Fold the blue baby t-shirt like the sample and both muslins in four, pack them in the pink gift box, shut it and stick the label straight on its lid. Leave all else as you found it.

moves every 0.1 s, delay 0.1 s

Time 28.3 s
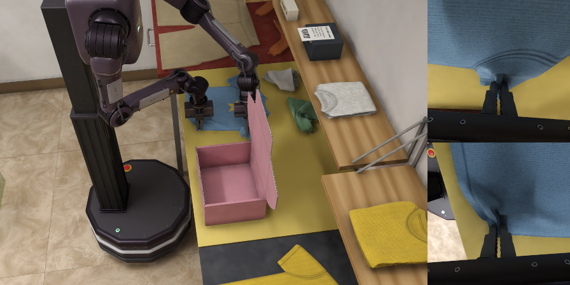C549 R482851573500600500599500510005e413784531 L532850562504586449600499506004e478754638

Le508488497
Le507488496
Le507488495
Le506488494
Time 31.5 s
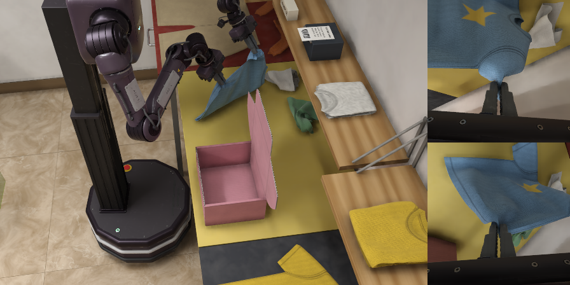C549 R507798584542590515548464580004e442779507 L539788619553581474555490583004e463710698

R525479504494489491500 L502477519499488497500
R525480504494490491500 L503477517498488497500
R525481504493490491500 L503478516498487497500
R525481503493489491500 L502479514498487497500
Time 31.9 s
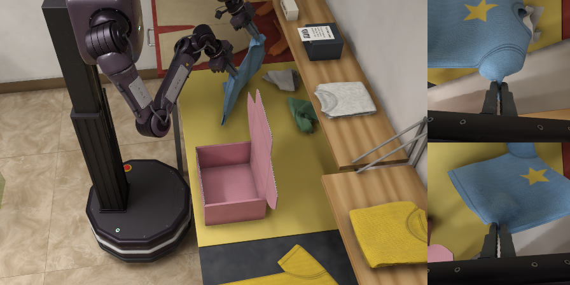C549 R518789586551585514530467590004e449777511 L540778628560578482538491592004e458708702

R522482503494489491500 L502480512498488497500
R520483503494491492500 L501481510499489497500
R519483504494493493500 L500482508499491497500
R518484504495494494500 L500482507499492497500e501492499
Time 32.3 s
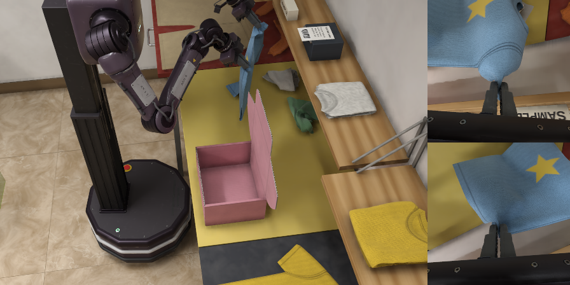C549 R529781588559579514511474596004e453776514 L541770634566575492520493598004e456706703

R517485503495495494500 L500483507499493497500
R516486503495495494500 L501483505499493497500
R516486504495495494500 L501484505499492497500
R516486503495495494500 L500484505499493497500
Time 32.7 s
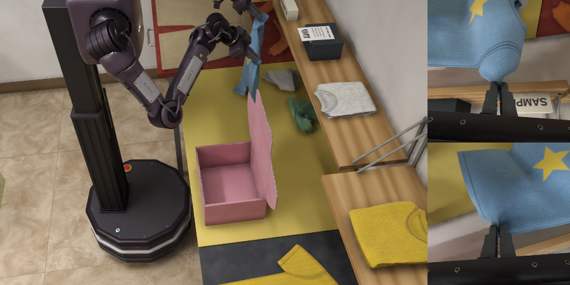C549 R537775590565575513501482598004e458774517 L542762637570571498509494599004e456703703

R515486503494495494500 L499486504499493497500
R514487504494495494500 L500486504499493497500
R514488504495495494500 L500486502499493497500
R513489503495495494500 L499487501499493497500
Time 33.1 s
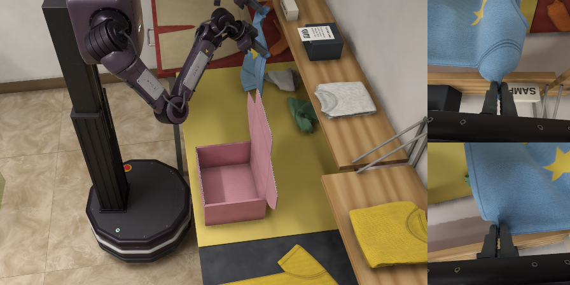C549 R544769592571570512492491599004e463771519 L543756640573568504498496600004e457701702

R513488503495495494500 L499488500499493497500e507491494
R510491502496496495500 L499490500499494497500e507491494
Le505496496
R499498499499500499500
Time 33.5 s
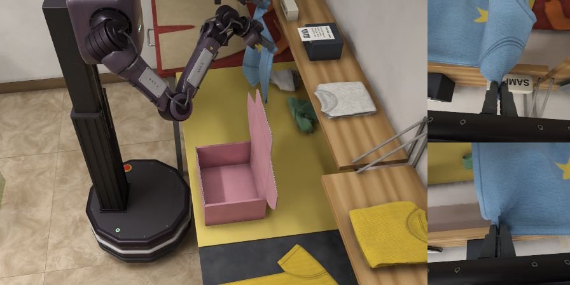C549 R550765594575565512485499599004e466769520 L543752641575565510488498599004e459698700

hold
hold
hold
hold
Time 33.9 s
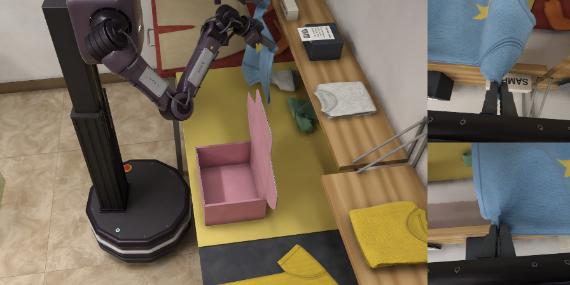C549 R551765594576564511485500599004e466768519 L543751641575565511487499599004e459698700

R498500497 L498498497
L498498497
hold
hold
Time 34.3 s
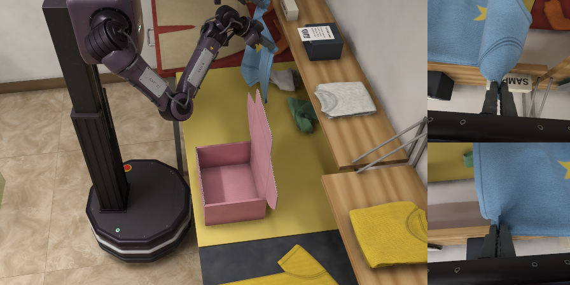C549 R550765594576564511485500599004e466768519 L543751640575565511487499599004e460698699

hold
hold
hold
hold
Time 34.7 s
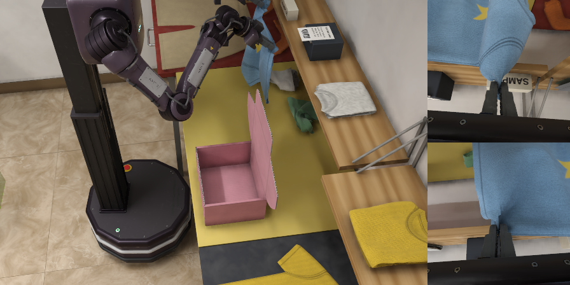C549 R550765594576564511485500599004e466768519 L543751640575565511487499599004e460698699

hold
hold
hold
hold
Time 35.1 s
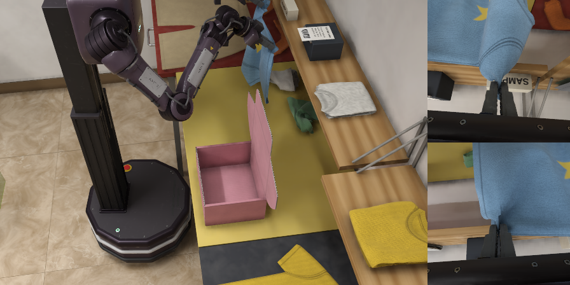C549 R550765594576564511485500599004e466768519 L543751640575565511487499599004e460698699

hold
hold
hold
hold
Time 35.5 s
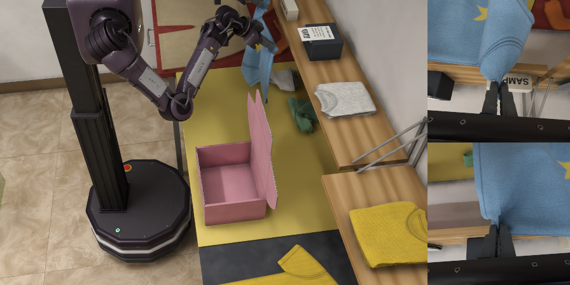C549 R550765594576564511485500599004e466768519 L543751640575565511487499599004e460698699

hold
hold
hold
hold
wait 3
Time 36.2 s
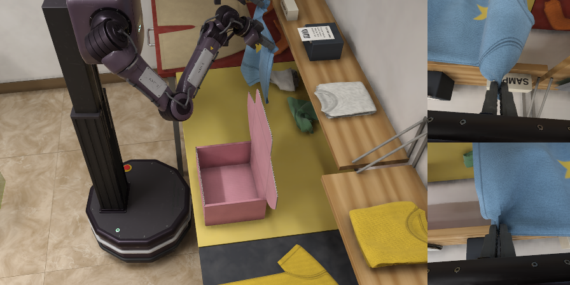C549 R550765594576564511485500599004e466768519 L543751640575565511487499599004e460698699

hold
hold
hold
R492501498500500501500 L492501497497501501500
R485503497 L486503496494503503500
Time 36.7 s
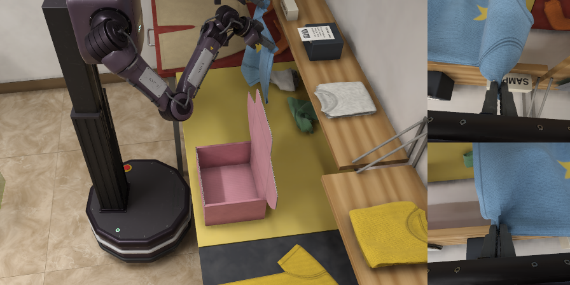C549 R550765594576565511485500599004e466768519 L543751640575565510487499599004e460698699

R482504497500500501500 L483504496492504503500
R482505497500500501500 L482504496492504503500
R481507497500500502500 L481506496492504503500
R481509496500500502500 L482508496492503504500
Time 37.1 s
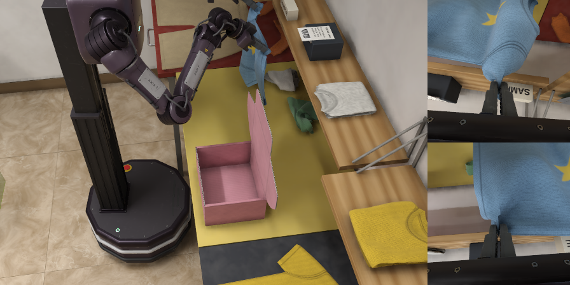C549 R543768593574566511485500599004e465768515 L536754639572569498493510599004e452701705

R481510496500500503500 L481510496495502504500
R480512495499500504500 L480512495497502505500
R478514495499500505500 L478514495498501506500
R477517496499500505500 L477516495499501506500
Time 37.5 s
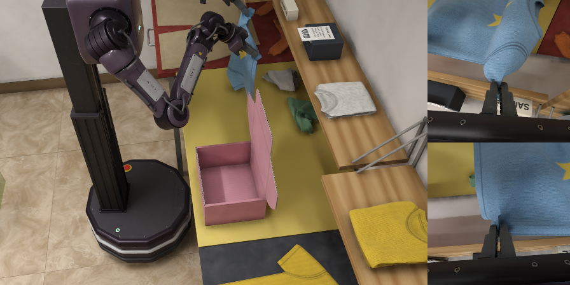C549 R535773591571570511485500599004e463769511 L527759638567574491495517598004e445704708

R476519496499500505500 L476519495499501505500
R476520496499500505500 L476521496499501505500
R475522496499500505500 L475522496498501505500
R475523495500500505500 L475523495498501505500e493502503
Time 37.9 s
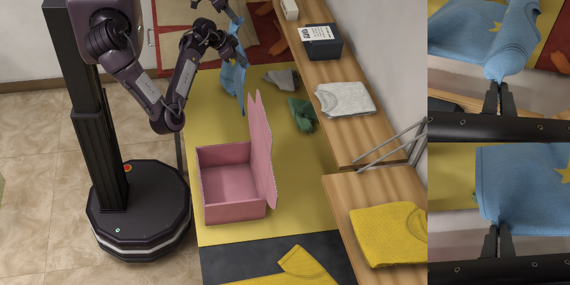C549 R524781590565575510485500599004e460770507 L518768636561578489495518598004e442706709

R475523495500500505500 L475523495499501506500
R475524495499500505500 L475523495499501506500
R476524495499500505500 L475524495499501505500
R476524496499500505500 L476523496499501505500
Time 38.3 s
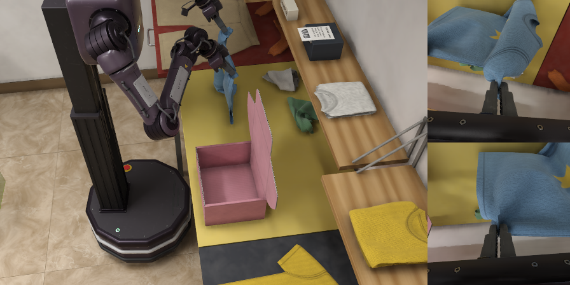C549 R514792588559580509485500599004e456771502 L507778634554583486494520598004e438708710

R476522496499500505500 L477522496498501505500
R478521496499500505500 L478521496499500505500
R478521496499500505500 L478520496500500505500
R479520496500500505500 L479519495500501505500
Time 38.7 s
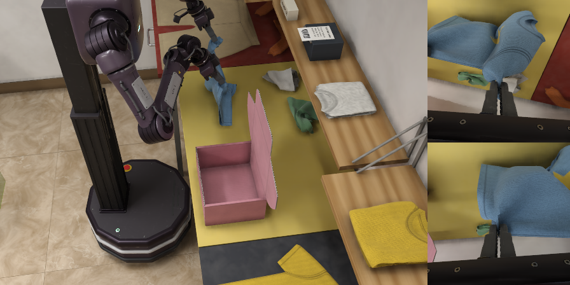C549 R504802587553584508485500599004e452772499 L497788633547587484493521598004e436710711

R479519496500500505500 L479520496501501505500
R480519496499500505500 L479519496501500504500
R480519496499500505500 L479519496501500504500
R480519496499500506500 L480518497501500504500
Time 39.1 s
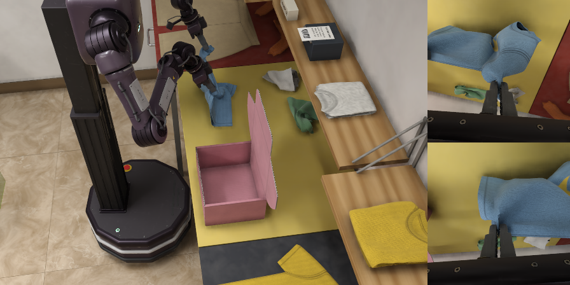C549 R496811585547588507485500599004e447774498 L488797631541590485493520598004e436713711

R480519496499500506500 L480519497501500504500
R480519497499500505500 L481519496501500504500
R481518496499500505500 L481518496501500504500
R481518496499500505500 L481518496501500504500
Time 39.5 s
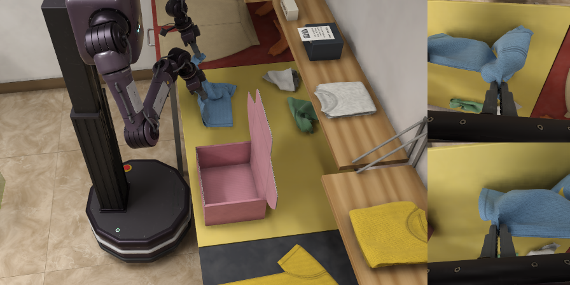C549 R487820584539592506485500599004e441776497 L480806630536592486492518598004e438715710

R481519496500500505500 L481518496501500505500e510505497
R481519496500500505500 L482518497501500505500e510505496
R481518497499500505500 L481518497501501504500e508505496
R483518497499500505500 L482518497501501504500
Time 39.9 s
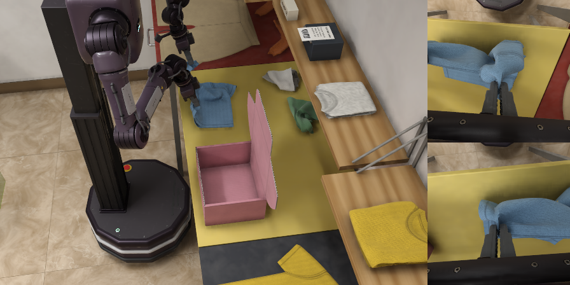C549 R479828583531595505485500599004e432778497 L473814629529595488490516598004e442718709

R483517497499500506500 L482518496501500504500
R483516497499500505500 L484517497501500504500
R489510498500500503500 L490510498
hold
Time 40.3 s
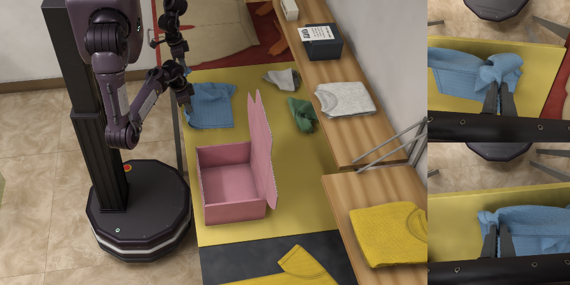C549 R473836582524597504485500599004e425780499 L466822628523597489490514599004e446721707

hold
L499499499
hold
hold
R500499499
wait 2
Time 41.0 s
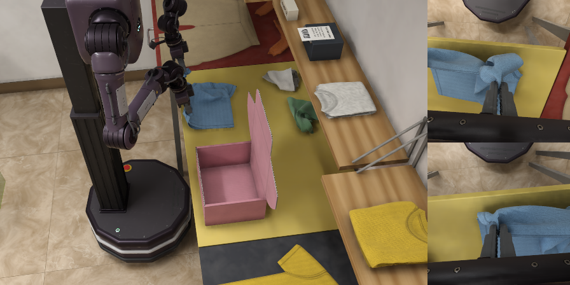C549 R473836582524597504485500599004e423780499 L465822628523597489490514599004e446722707

R499500500
hold
hold
hold
R502502500500500501500 L506503501500500499500
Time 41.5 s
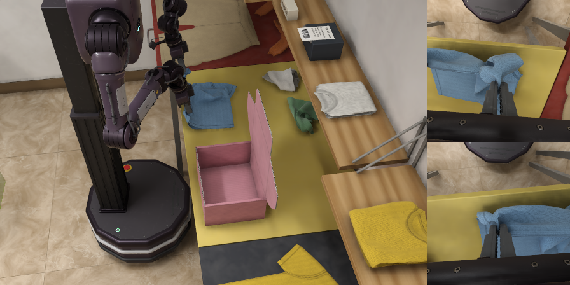C549 R473836582524597504485500599004e423780500 L465822628523597489490514599004e446722707

R504505500499501503500 L513507502501500497500
R505506500499502504500 L515509502501500496500
R505506500499502504500 L514509502501500497500
R504507500500502503500 L513509502500500497500
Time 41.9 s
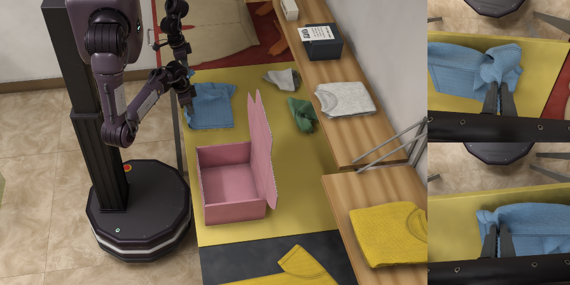C549 R474838582520598503486500599004e420781504 L470825629527596489491513599004e446723706

R503507500500502503500 L512509502500500496500
R502506500499501504500 L511510502501500496500
R501506500499501504500 L511510501501500497500
R501507500500501503500 L511510501501500497500
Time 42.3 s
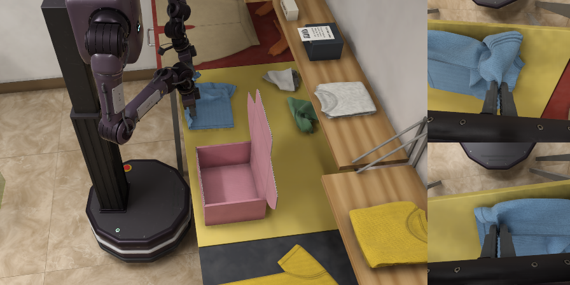C549 R476841583514599501489501599004e418783509 L476829630531594490491513599004e447724706

R500507499500501503500 L510510501501500496500e500508498
R500506499500500503500 L509511501501500496500
R499507499500500503500 L508511502501500497500
R500507500500500503500 L508511502501500497500
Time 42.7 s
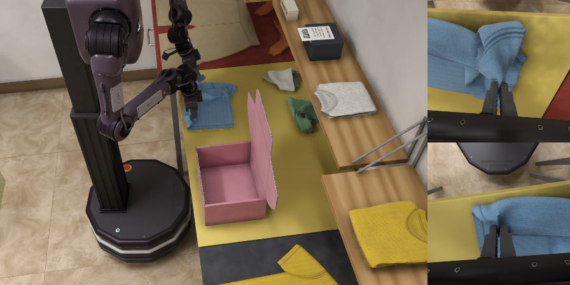C549 R477844583509600501490500599004e415784514 L481834631536593492492512599004e449728704

R500507500499500503500 L508512501501499497500
R500506500499500503500 L508513501502499497500
R500507499500500503500 L507513501502500497500
R499507499500500503500 L506512500501500497500
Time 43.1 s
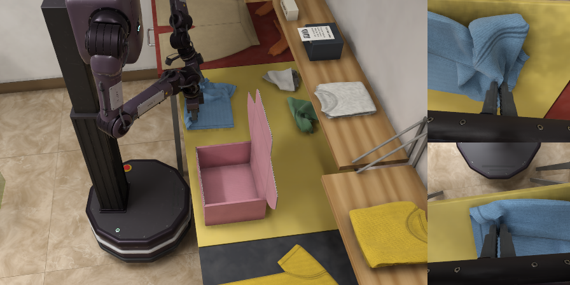C549 R477847583504600500490501599004e415784518 L485840632540592494491510599004e451731702

R498506499500500503500 L504512500501500497500
R499503499 L502508500
hold
hold
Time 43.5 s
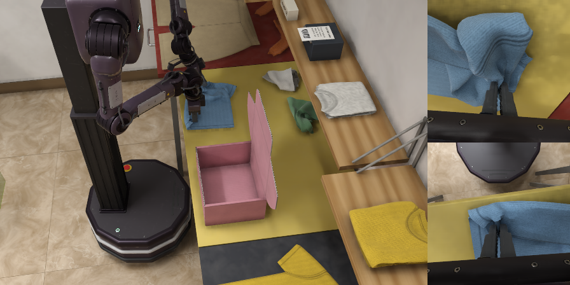C549 R477850583500600500490500599004e413784521 L487845632543590495492509599004e453734700

hold
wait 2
R500502499
R500503499500500500510 L499499499500500499510
R499502498
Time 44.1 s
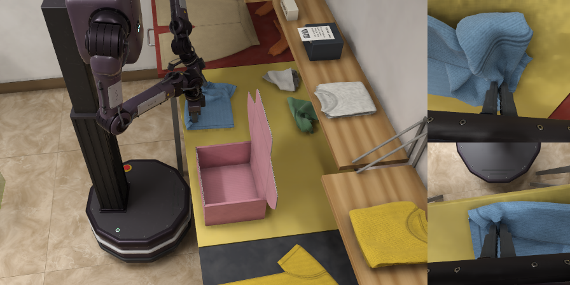C549 R477851583500600500490500599004e413784521 L487845632543590495492509599004e453734700

R499501497500500500520 L499499499500500500520
R500501495
R500501493500500500531 L500499499500500500528
R500501493
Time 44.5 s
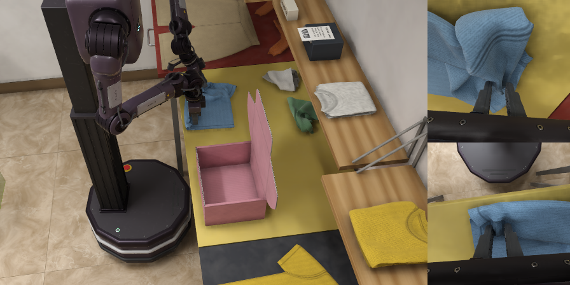C549 R477851582500600500490500599025e413784521 L487845632543590495492509599028e453734700

R500500493500500500513 L499499500500500500511
R500500494
R499500496 L499499499
R499497497 L499496499501503501500
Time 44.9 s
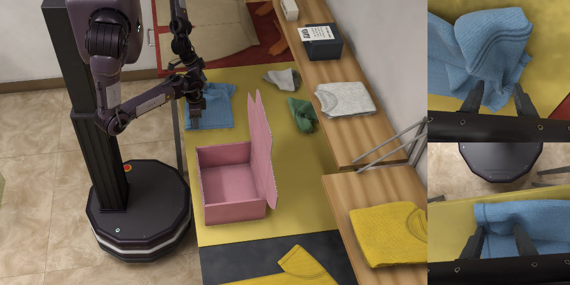C549 R478851580500600500490500599045e412784520 L487845633543590495492509599046e453734700

R500492498 L499491500502507503503
R501487499 L499485501502509504500
R502483499 L499482501502509504500
R502483499 L499482501502509504500
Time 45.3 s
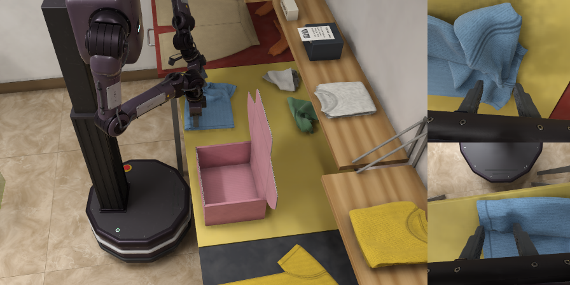C549 R478847579500600500490500599045e412784519 L487840633539592492502507600049e452731702

R503485500 L498483502502510504503
R504488500 L498486503502512503500
R505491499 L498489502502515503500
R506492500 L497490503502517502500
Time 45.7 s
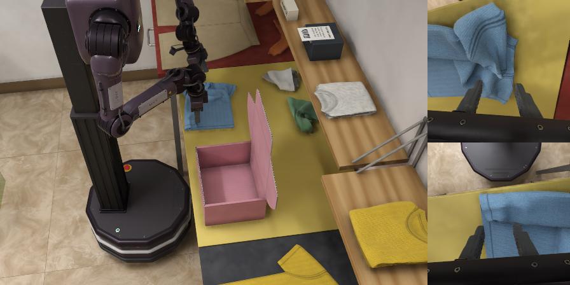C549 R480841579500600500490500599045e414784518 L487834634532594489519505598052e449725705

R508492500500500500497 L496490504502517502500
R510492500 L494490505503517502500
R511493500 L494490505503517502504
R513494501 L493491505502517502500
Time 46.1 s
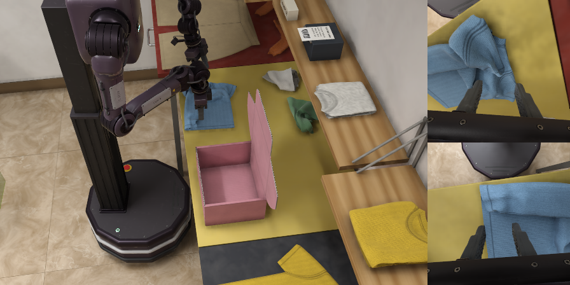C549 R484838580500600500490500599042e417784519 L485830636526595485544503590052e446721707

R514494501 L493492505502517502505
R515494501 L492492506503517502500
R517494501 L491492507503516502506
R518495501 L490493508502516502500
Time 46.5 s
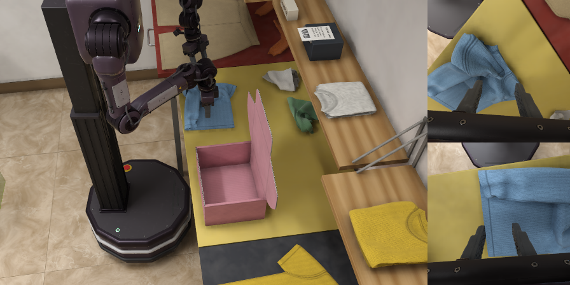C549 R491835581500600500490500599042e421785523 L482826639519597482566501576052e442718709

R520495501 L489494508502517501500e492493503
R521496502 L488495508503517502500
R522497502500500500497 L488496509503517502503
R523498502500500500497 L488497510502517502500
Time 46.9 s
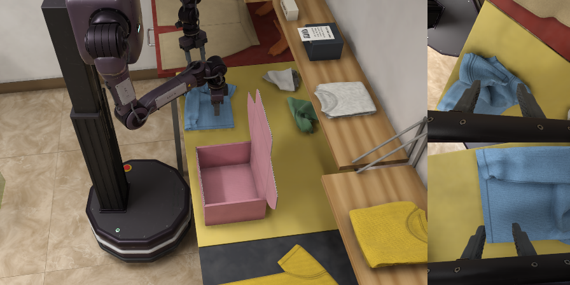C549 R500834582500600500490500599042e427785528 L478824643511598482583501556061e438716710

R522498502 L488498509502516502500
R513498501 L492498505502510501500
hold
hold
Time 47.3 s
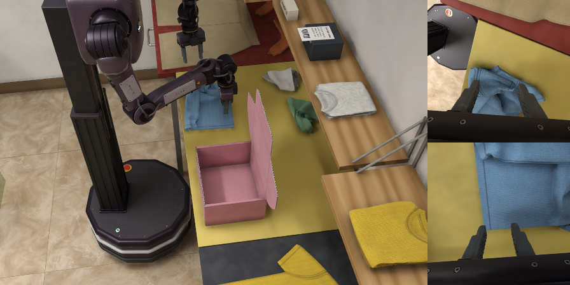C549 R508833583499600499490500599039e434783533 L474823647506598483592501540061e435715711

hold
hold
L499500500
hold
hold
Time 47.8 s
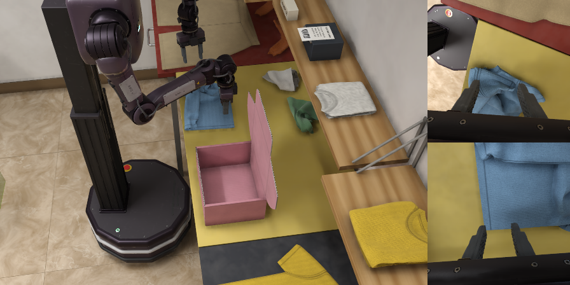C549 R508833582500600500490500599039e433783532 L474823647506598483592501540061e435715711

hold
L500508495497502499488
L501516492495505498476
L501519492494506498500
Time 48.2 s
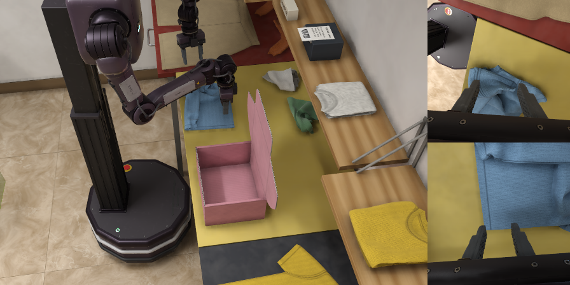C549 R508833582500600500490500599039e433783532 L474826646506598480592502538061e435715711

L501518492494506498464
L501517492494506497500
L501516492494505497463
L501515493494505497500
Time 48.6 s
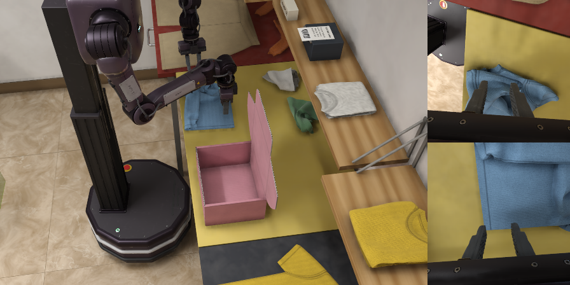C549 R508833583500600500490500599039e433783532 L475834642507595471596502529028e438718710

L501515494494506498479
L500514495494506498500
L500513496495505498500
L500512496497504498500
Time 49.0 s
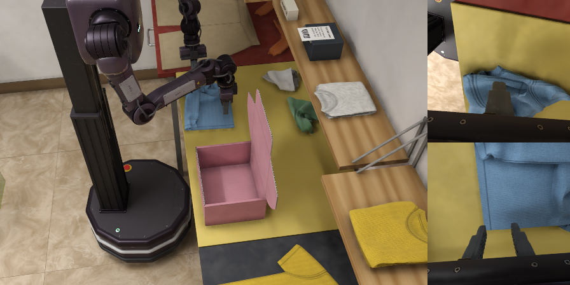C549 R508833582500600500490500599039e433783532 L476841640507592462598501521000e441721709

L501510496e504511496
L500510497499501500500e502510497
L499510497499501500500e504510496
L500509497
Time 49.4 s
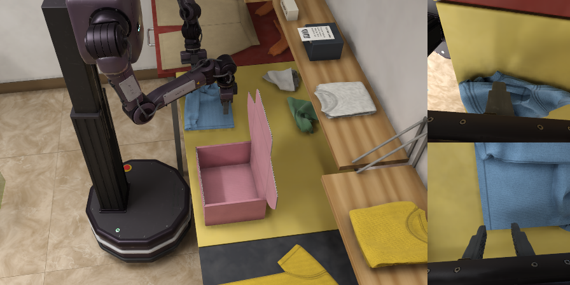C549 R508833582500600500490500599039e433783532 L476846639507591459598501517000e443725707

L500508497500501500500
L500507498
L500506499499501499500
hold
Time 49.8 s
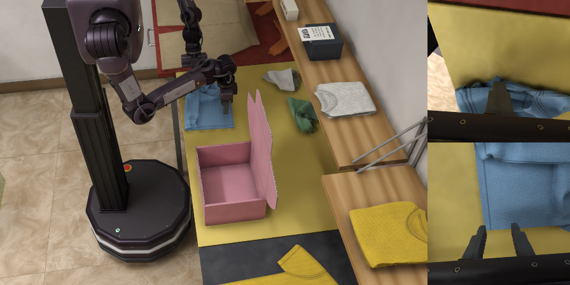C549 R508833582500600500490500599039e433783532 L477850638506591458599500516000e445728706

hold
L499500499
hold
hold
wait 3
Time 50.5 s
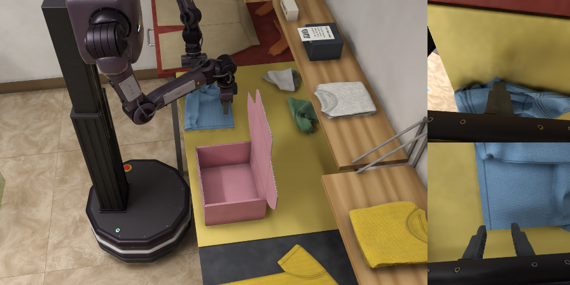C549 R508833582500600499490500599039e433783532 L477850638507590458599500516000e445728706

L499501498
hold
L499501499501501500500
L500501500501503500500
L500502500500504500500
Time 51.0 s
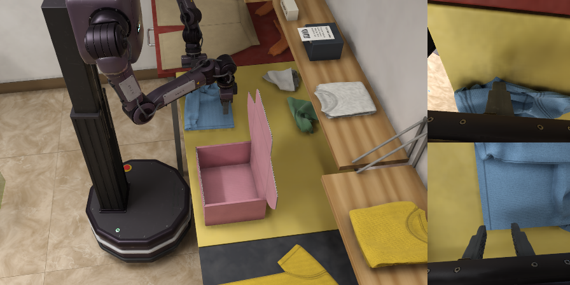C549 R508833582500600500490500599039e433783532 L477850638506591458599500514000e445728706

L501502501500503500500
L501502503501503500500
L502502504501504500500
L503503506500504500500
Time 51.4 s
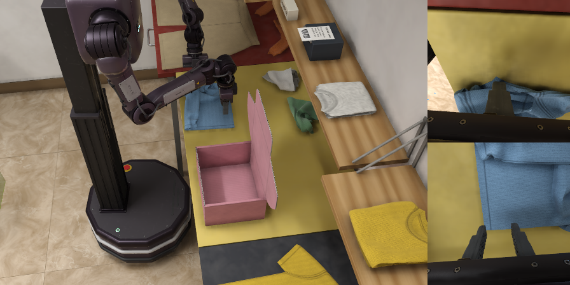C549 R508833582500600500490500599039e433783532 L477851639504590458600500509000e446728705

L504503507501504500500
L504504508501504500500
L505504508501503500500
L505505509501503500500
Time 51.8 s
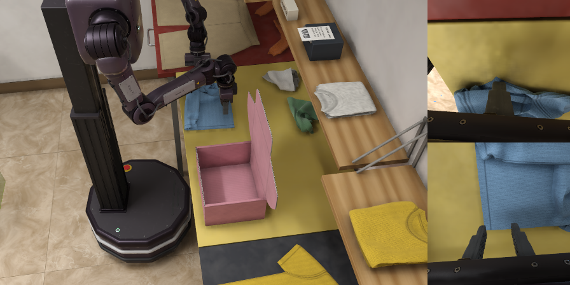C549 R508833582500600500490500599039e433783533 L479851641501590457600500503000e447728705

L506505510501504500500
L507506512502504500500
L507506513502503500500
L507507514501503499500
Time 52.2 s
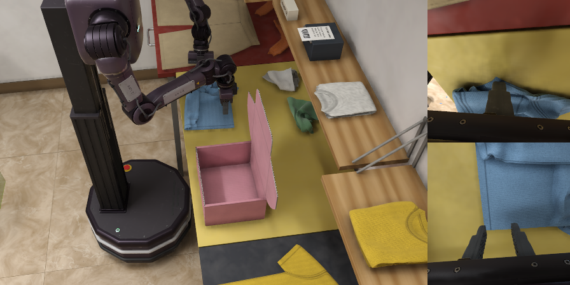C549 R508833582500600500490500599039e434783533 L482851644498590457600501497000e449727704

L507507514501504499500
L507507516502504500500
L508508517502503500500
L509508517502503500500
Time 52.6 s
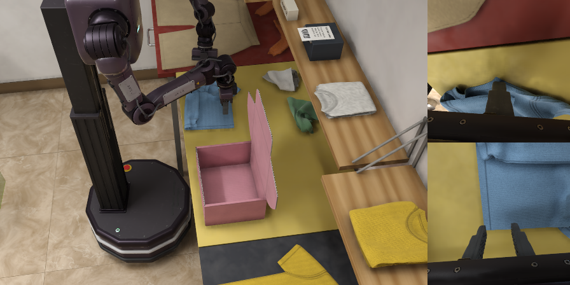C549 R508833582500600500490500599039e434783533 L486851649496590457600500492000e450727704

L509509518502504500500
L506509515502503500500
L502509510
hold
